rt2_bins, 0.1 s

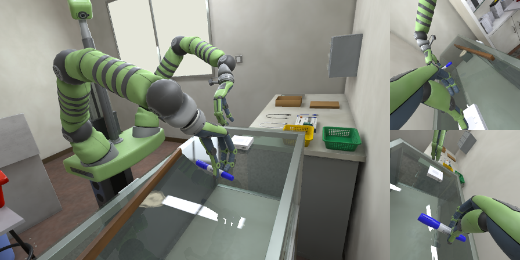R 772 -281 80, 14 -3 -99, 41 91 3, 13, tips 14 28 147, 24 55 144, 6 56 143. L 680 25 111, 26 -11 -96, 0 99 -11, 63, tips 15 4 145, 23 -74 144, 6 -75 144. Camera 989 -716 385, -50 79 -35, 86 49 -12

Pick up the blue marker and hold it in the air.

0 121 147 132 133 126 137 255 128 128 128 128 128 128 128 128 128 116 120 139 119 132 127 136 128 125 129 128 130 128 128 129 128
